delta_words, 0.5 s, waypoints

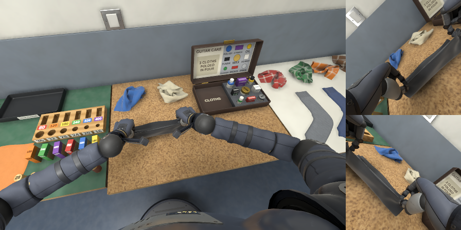R 36 626 394, -8 98 16, -46 -18 87, 0, tips 15 41 123, 17 54 125, 7 45 63, -10 43 56, -22 41 51. L -185 624 337, 0 98 18, 3 18 -98, 0, tips 16 -40 123, 17 -53 124, 7 -45 63, -10 -43 56, -22 -42 51. Base. Head -8 55. Camera 691, 0 82 58, 100 0 0

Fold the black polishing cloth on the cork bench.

R right 10 down 31 near 38 tipaway 8 tipleft 4t504528485i505472484r500500500l501500501 L right 9 down 32 near 38 tipaway 9t503470485i505528485m500501500r500501500l500500500 B500500500 E499500
